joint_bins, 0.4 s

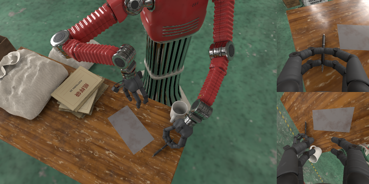R joints 22 73 -11 133 -106 90 27, 410 -349 201, 33 9 -94, -89 -30 -34, 45, tips 18 -31 147, 18 30 147, -18 31 147, -18 -30 147. L joints 57 -14 -59 42 -118 46 -124, 601 -259 32, 22 -68 -69, -95 -31 0, 0, tips 18 8 130, 18 -5 130, -18 -11 130, -18 11 130. Torso joints 454. Camera 818 -486 1015, -47 17 -86, 34 94 -1

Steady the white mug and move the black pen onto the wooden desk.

128 128 128 128 128 128 128 92 128 128 128 128 128 128 128 128 128 128 128 128 125 127 128 121 131 123 120 0 128 128 128 128 128 128 128 128 128 128 128 128 128
